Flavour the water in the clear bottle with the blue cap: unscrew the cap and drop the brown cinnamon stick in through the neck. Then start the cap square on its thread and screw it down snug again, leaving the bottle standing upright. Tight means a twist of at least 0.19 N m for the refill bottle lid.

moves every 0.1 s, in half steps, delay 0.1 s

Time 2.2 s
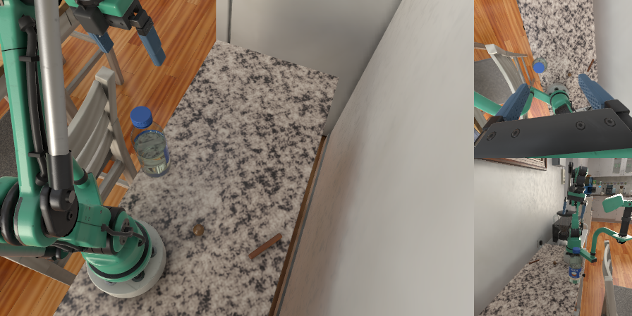C560 R469587340519598508591486461076

hold
R499506502500502500500
R497516503501506503495
R492532508503514508500
R489550510504522511493
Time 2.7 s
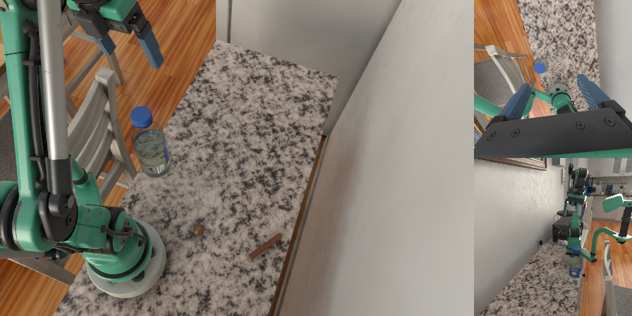C560 R469589340518598508590487460071

R485562513503526512500
R485566513501528513493
R485568513498530514500
R486570511496530514500
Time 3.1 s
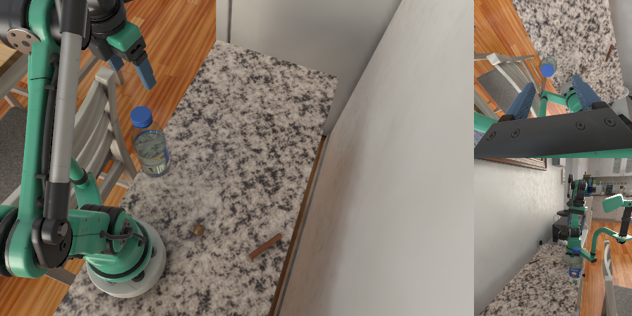C560 R465603343510599507581496441057

R487570510495530511500
R489566506495528511500
R492550503494522508500
R495534502495516506497
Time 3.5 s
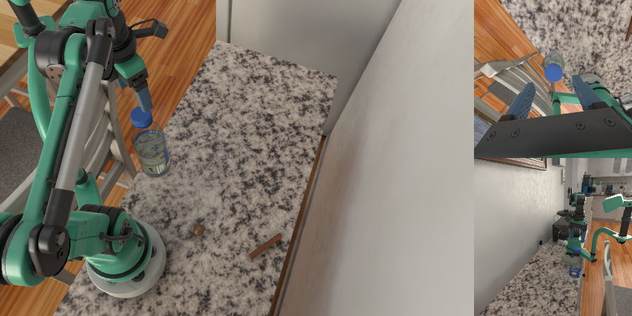C560 R463618345502600502566500425057

R497518503498536504500
R499506502499576502500
R500500500500602500500
R500500500500608500500
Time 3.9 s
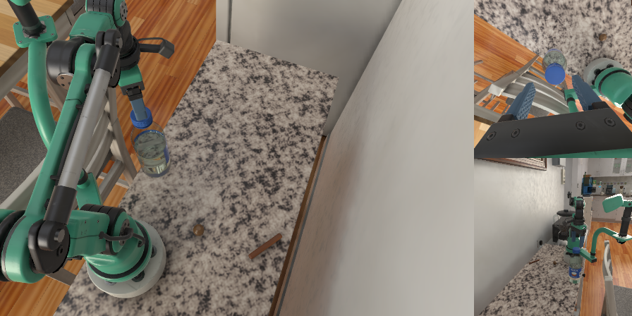C560 R462621345500600500531500405054

R500500500500608500500
R500500500500610500500
R500500500500610500500
R500500500500610500500
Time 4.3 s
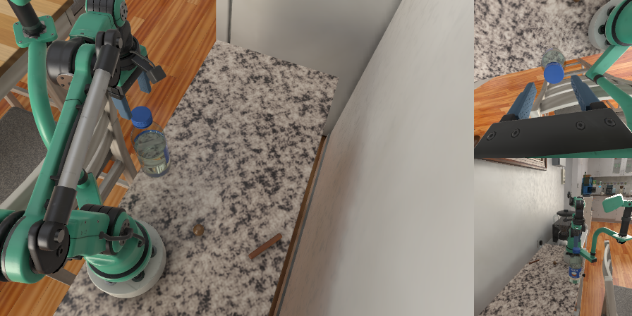C560 R462621345500600500451500413054

R500500500500608500500
R500500500500610500500
R500500500500612500500
R500500500500612500500
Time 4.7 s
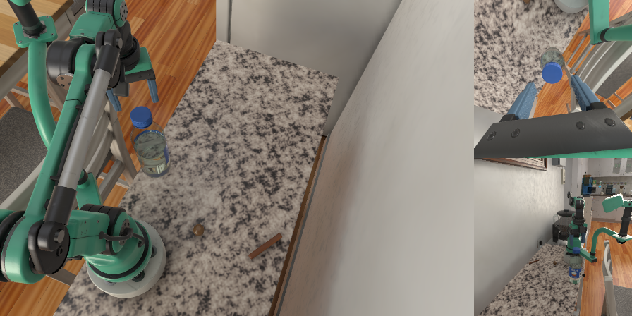C560 R462621345500600500403500476054

R500500500500610500500
R500500500500610500500
R500500500500610500500
R500500500500612500500
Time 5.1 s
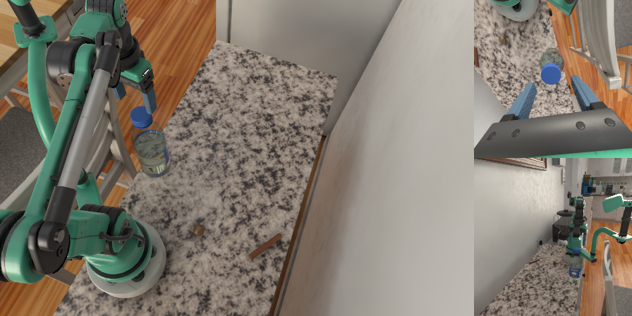C560 R462621345500600500416500554054

R500500500500612500500
R500500500500612500500
R500500500500608500500
R500500500500610500500
